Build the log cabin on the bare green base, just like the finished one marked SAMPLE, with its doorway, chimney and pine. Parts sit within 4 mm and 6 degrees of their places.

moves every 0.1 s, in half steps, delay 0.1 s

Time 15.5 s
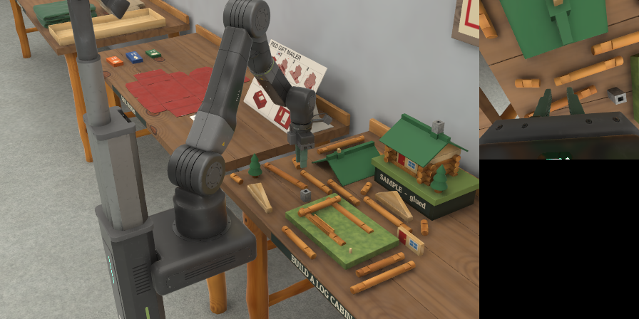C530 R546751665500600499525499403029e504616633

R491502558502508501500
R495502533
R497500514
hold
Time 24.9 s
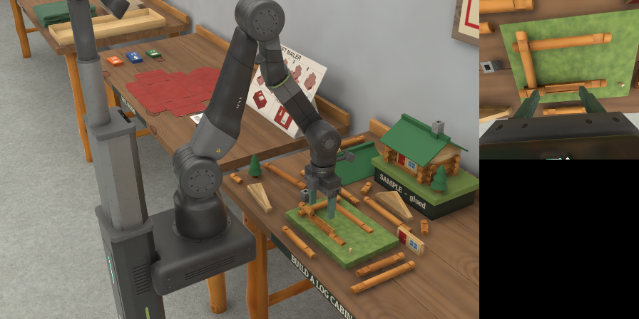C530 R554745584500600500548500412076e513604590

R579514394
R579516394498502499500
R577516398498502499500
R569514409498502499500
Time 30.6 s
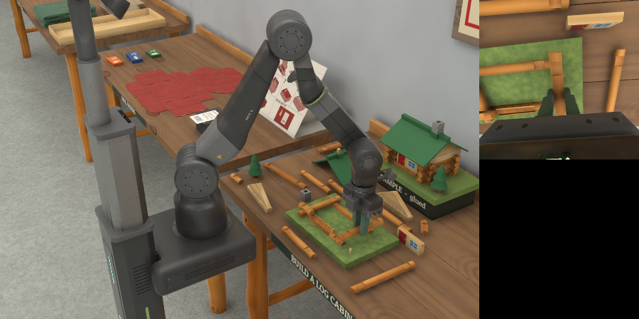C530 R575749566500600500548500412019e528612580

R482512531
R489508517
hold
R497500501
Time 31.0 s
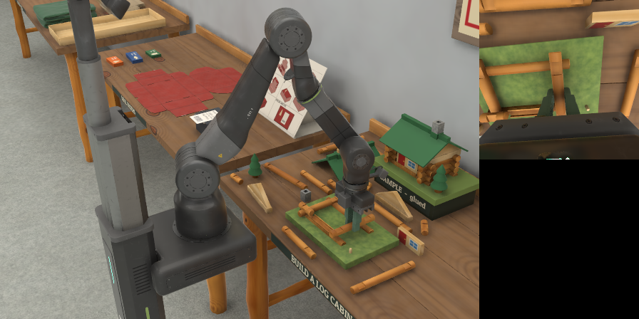C530 R572751573500600500549500413019e528612584

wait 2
R498504499
R498510499
R498516499
R498518499
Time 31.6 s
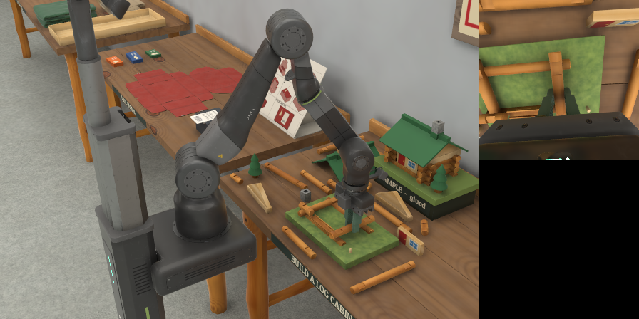C530 R572753572500600500549501413019e529613584

R497514501
R497510501
hold
hold
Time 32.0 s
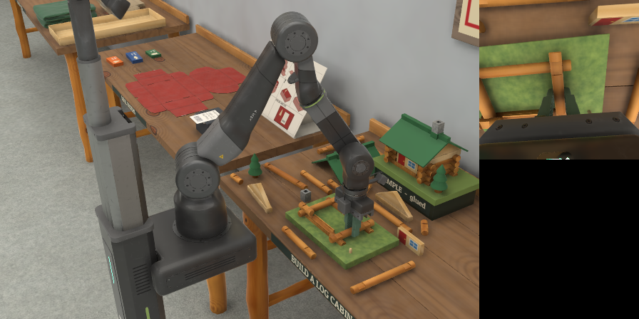C530 R572756572500600500549501413019e532615584

hold
R498500499500498500523
hold
hold
hold
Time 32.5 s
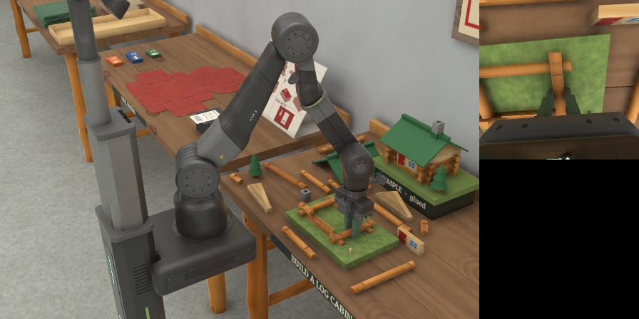C530 R572756572500600500549501413020e532615584

hold
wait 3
R497482501
R498466499
R500460491
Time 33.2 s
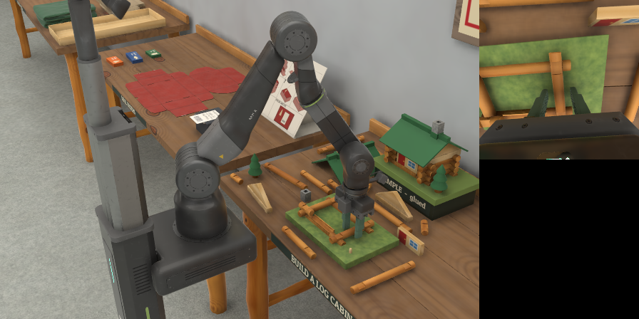C530 R572755572500600500549501413042e531614584

R506462479
R511476459500502500500
R516492441
R524500420500502500500
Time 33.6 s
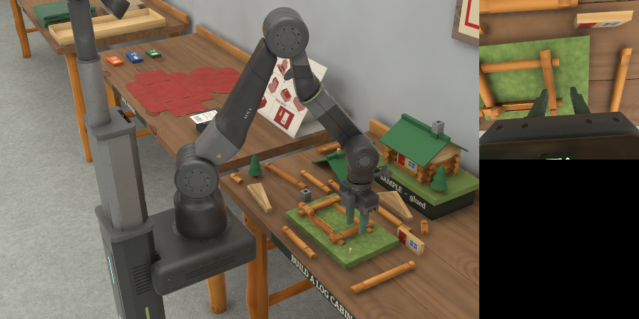C530 R574748567500600500549501413042e526611581

R529500405498504499500
R530500399498504499500
R527502404
R526502417498502499500
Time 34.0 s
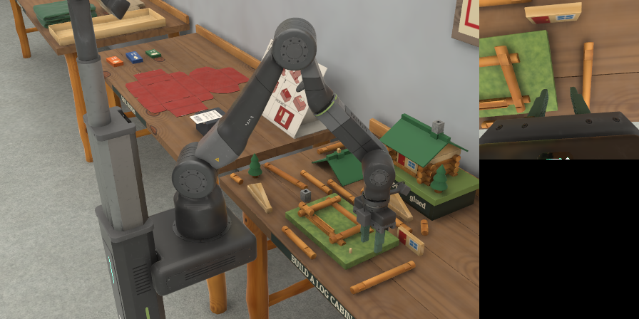C530 R580748548500600500547501412042e531614570

R519500434498504499500
R511498456
R506498474
R504498488
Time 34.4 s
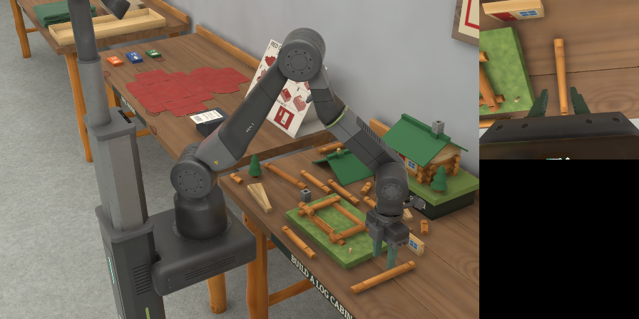C530 R585749532500600500545500411042e534618561

hold
hold
R497510501
R497522501
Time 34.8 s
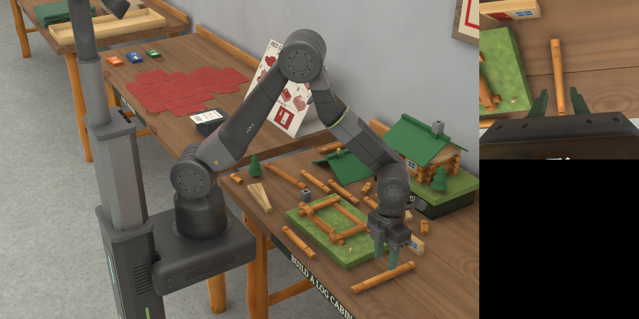C530 R585749531500600500545500411042e534618561

R500536500
R499546502
R497544501
R497534501
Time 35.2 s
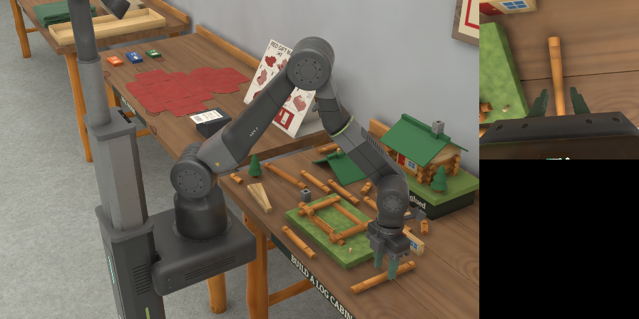C530 R585756531500600500545500411042e539623559

R497522501
R497512501
R497504501
hold
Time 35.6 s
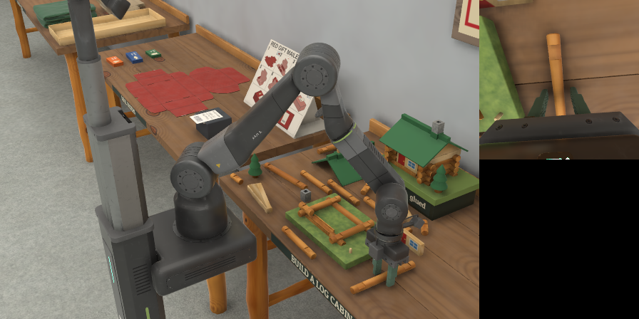C530 R585762531500600500545500411042e542626559

hold
R499498502500500500460
R499498502500500500460
R498498499500500500460
hold
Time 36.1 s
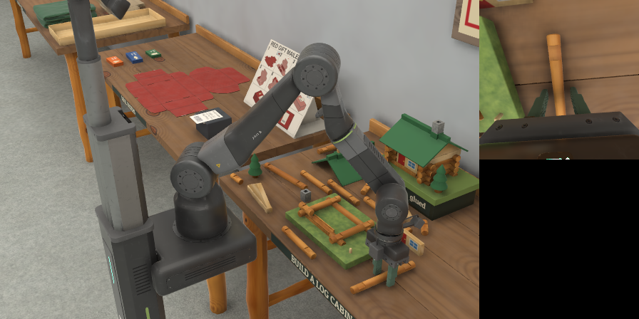C530 R585762531500600500545500411036e542626559

R497498501501500498475
hold
R496496503
R496484509500506500500
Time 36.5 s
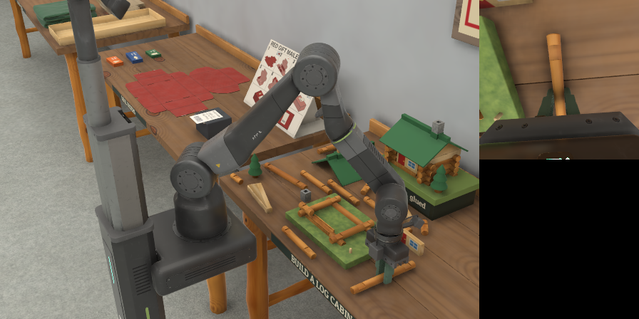C530 R585762531500600500545500411019e542626558

R495466520500514500500
R491442545500530500500
R485430571500546500500
R481444598500564500500
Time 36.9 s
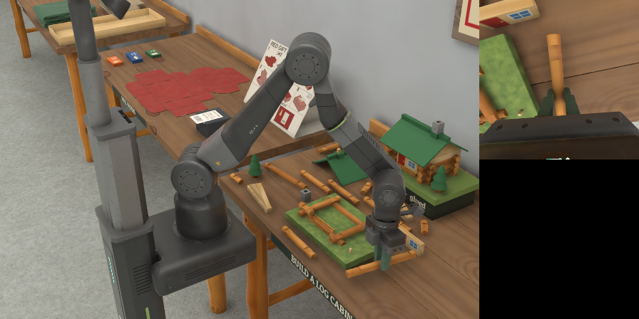C530 R584755536500600500534500406019e537621563

R476468615502578501500
R476486624502586501500
R475496626502588501500
R475500628502586501500
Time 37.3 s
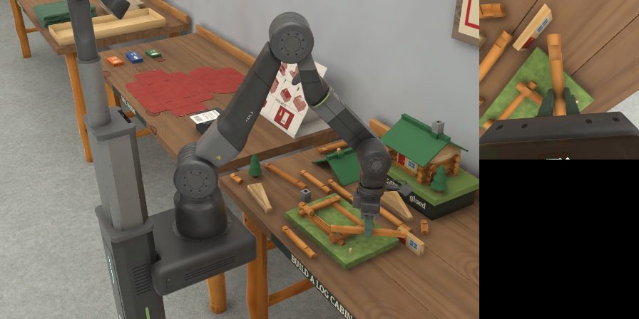C530 R579747563500600500470500405019e529613577

R476500624502584501500
R480500608500574500500
R482500590500560500500
R489506559503542499500
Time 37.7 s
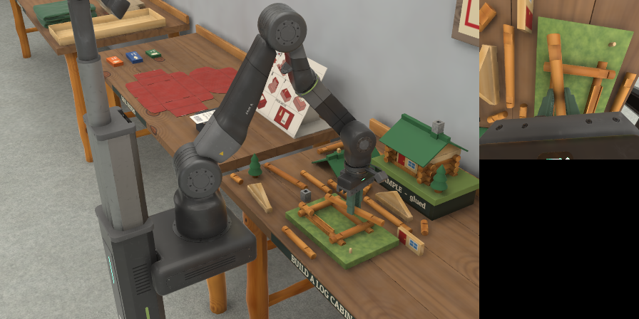C530 R575747586500600499426499433019e525611591

R493512532503524499500
R496510513502510501500
hold
hold
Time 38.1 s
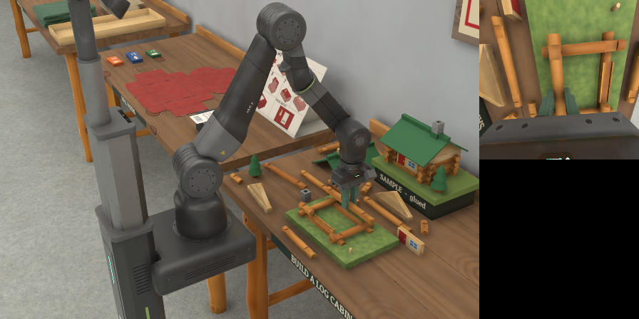C530 R574749595499600500413500451019e525612596

hold
hold
hold
R499498497
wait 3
R498504499
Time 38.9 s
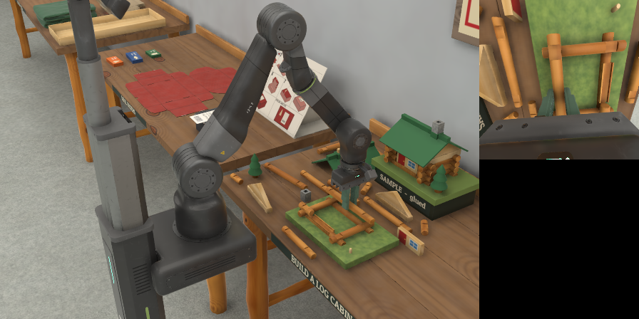C530 R574749595499600500413500450019e525612596

R496510498
R496516498
R498518499
R498514499
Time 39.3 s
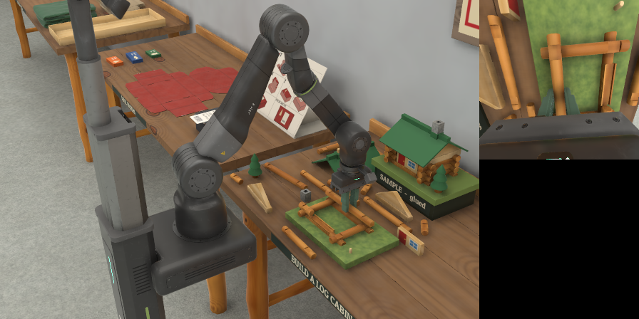C530 R574752595499600500413500450019e526613597

R498510499
hold
R497500501
hold
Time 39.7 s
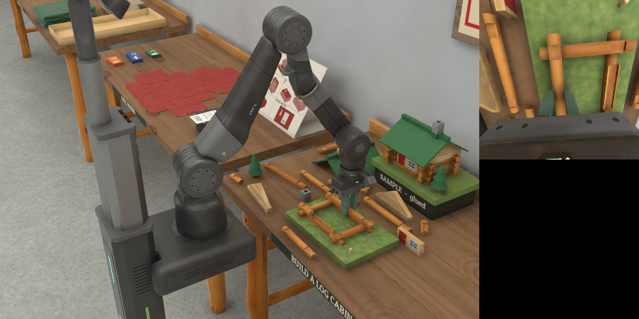C530 R574754595499600500413500450019e528614597

hold
R498500499500500500523
hold
hold
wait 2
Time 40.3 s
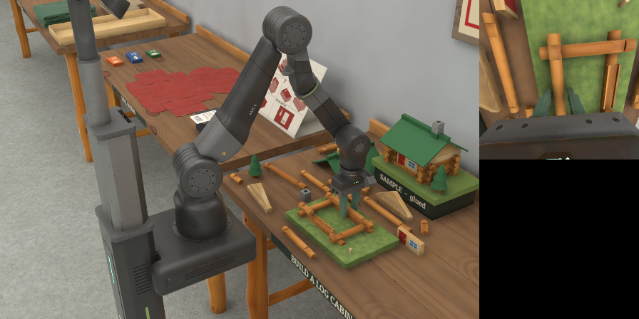C530 R574754595499600500413500451041e529615597

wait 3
R497482501
R496466503
R493460514
R488462530
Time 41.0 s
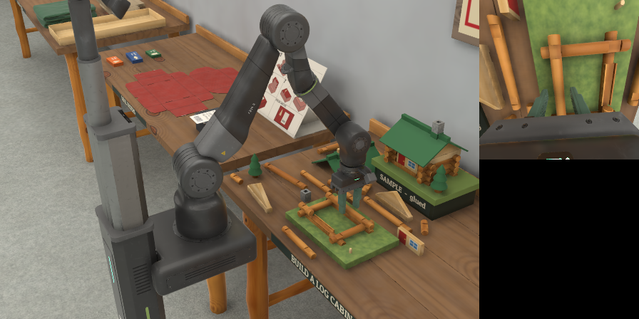C530 R574750595499600500413500451042e526612596

R481476557
R473492582
R465498606
R460500616501500498500
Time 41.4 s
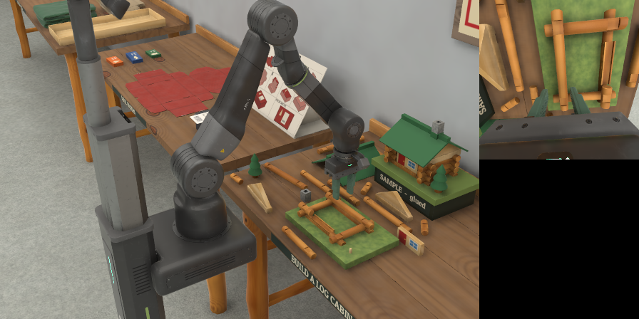C530 R570745607499600500413500450042e519610602

R458504620
R459510618
R465518607
R472524589
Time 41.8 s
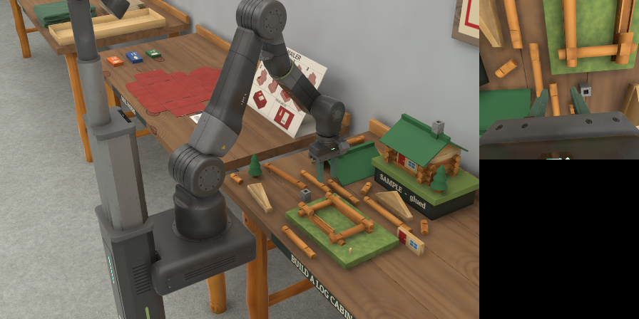C530 R561746633500600500413500451042e513611615

R479520561
R487512536502498501500
R493504514
R498500504
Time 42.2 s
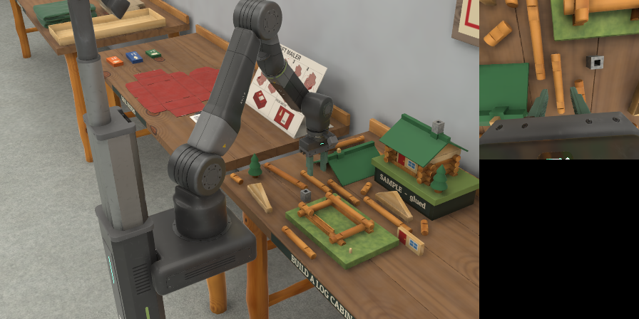C530 R557751648500600500413500450042e511615624

hold
hold
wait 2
R499498497
R500498496
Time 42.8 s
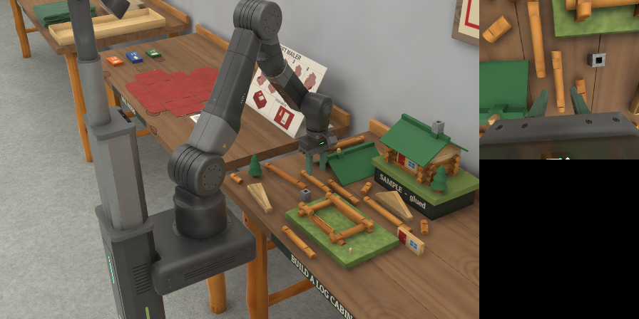C530 R557751648500600500414500450042e512615625

hold
hold
hold
R498514499
R498532499
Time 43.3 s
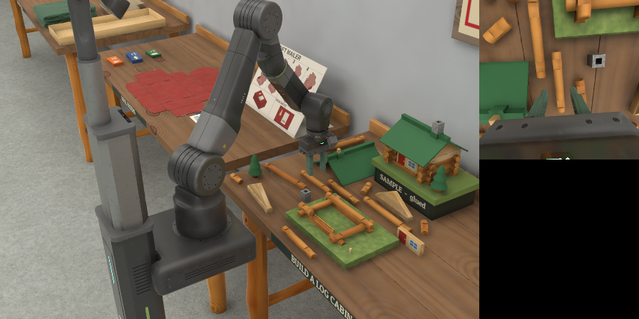C530 R557751648500600500414500450042e512615625

R498542499
R498542499
R497532496
R497520496
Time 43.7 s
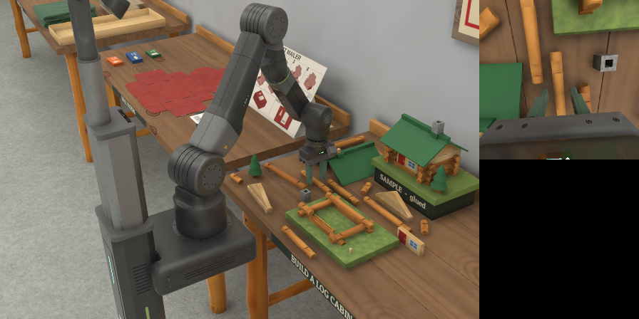C530 R557760648500600500414500450042e516620629

hold
R498502499
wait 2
R501498498500500500460
R501498498500500500460
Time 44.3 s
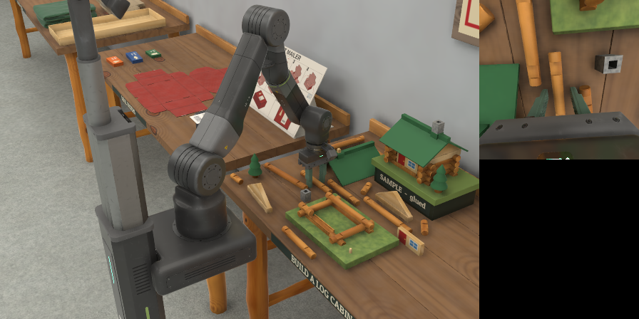C530 R556762648500600500414500450042e517621631

R498498499500500500460
R498498499500500500467
hold
hold
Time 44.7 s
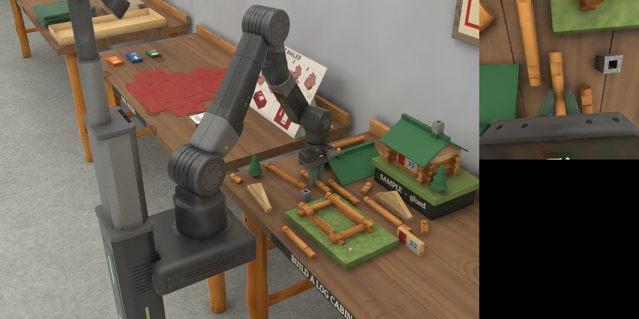C530 R557762648500600500414500450019e517621630

R499496497
R499484493500494500500
R496466485500486500500
R496440467500470500500
R495424451500452500500
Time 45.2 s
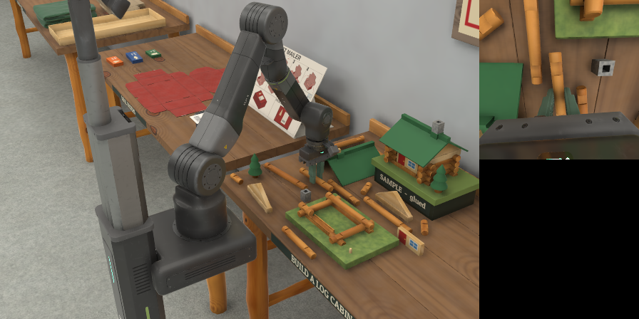C530 R556757646500600500418500443019e515619628

R494434435500434500500
R494456421500422500500
R495478420500416500500
R493494419498414499500
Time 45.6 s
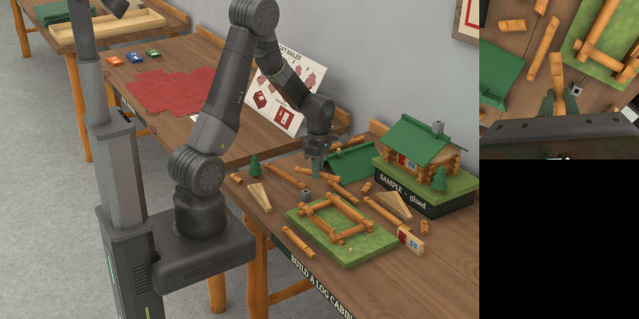C530 R555745631500600501458501409019e509609614

R493500419498414499500
R493498419498416499500
R494498426498426499500
R495502437497436501500
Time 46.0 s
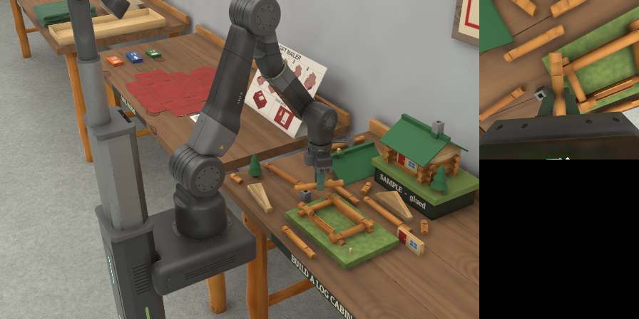C530 R554744613500600500520500402019e509605605

R496508458497454501500
R497512474500472500500
R497508487500486500500
hold
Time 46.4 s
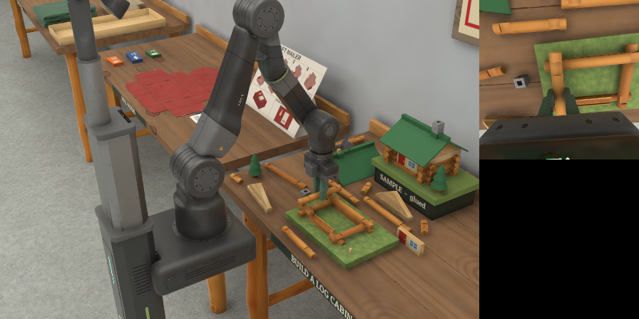C530 R554746605500600500548500412019e511605601

hold
hold
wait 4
R499504502
R499510502
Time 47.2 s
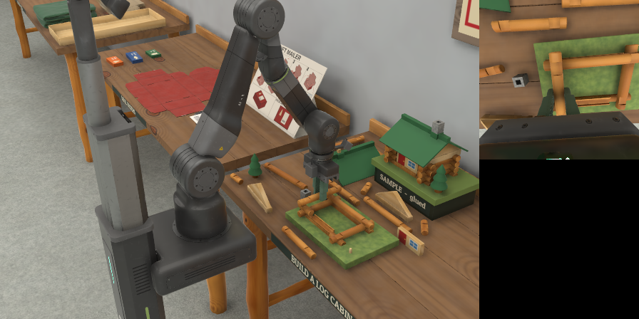C530 R554746605500600500549500413019e512606601

R500516500
R498518499
R498516499
R498510499
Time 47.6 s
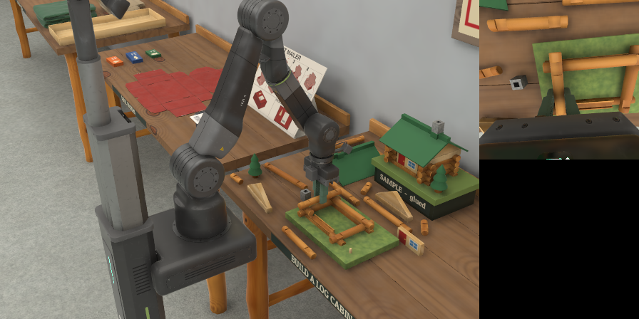C530 R554750605499600500549500413019e514607603

R498504499
hold
hold
R498500499500500500523
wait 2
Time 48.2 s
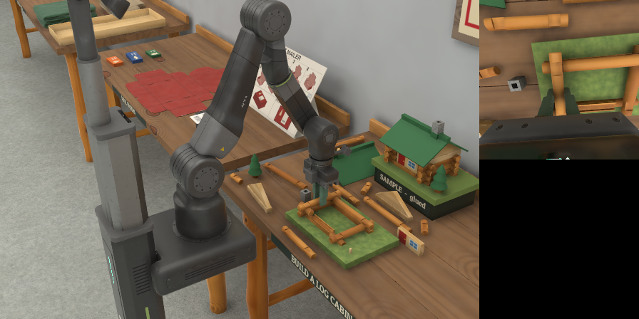C530 R554751605500600500549500413019e516608604

hold
hold
hold
hold
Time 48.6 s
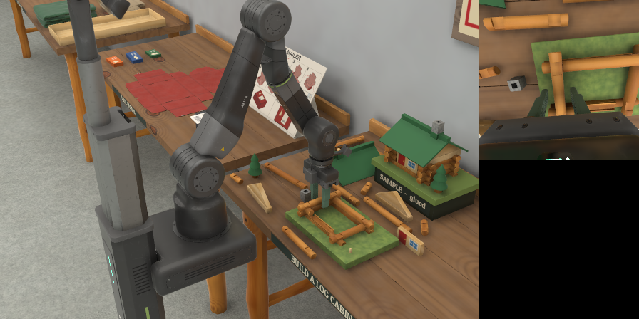C530 R554751605500600500549500413042e516608604

hold
R498484499500500500532
R497468501
R490460506
R479462516
R459476533
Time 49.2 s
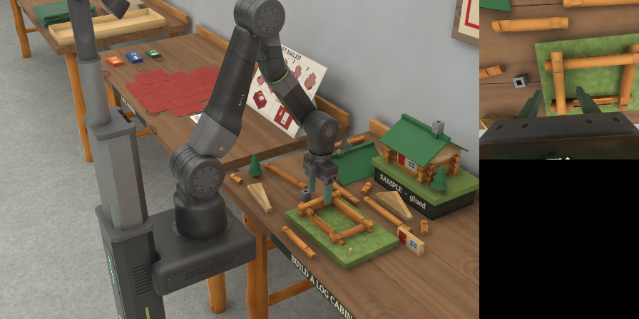C530 R553746606500600500549500413074e510605601

R439492550
R420500567
R405500578
R401498583
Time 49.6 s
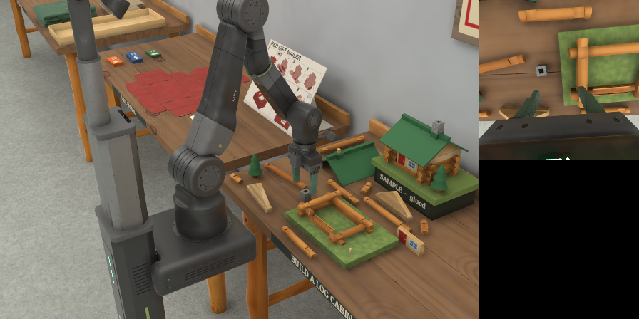C530 R543743614500600499549499413074e500602605

R401500583502498501500
R401500583
R401500583
R399504582
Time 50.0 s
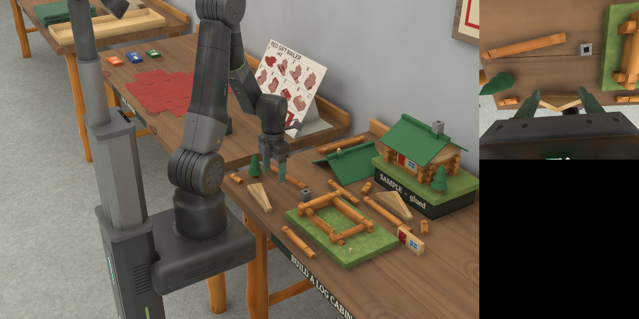C530 R522743632500600499550499413074e487601612

R402510581
R414528574
R427544562502498501500
R450540542
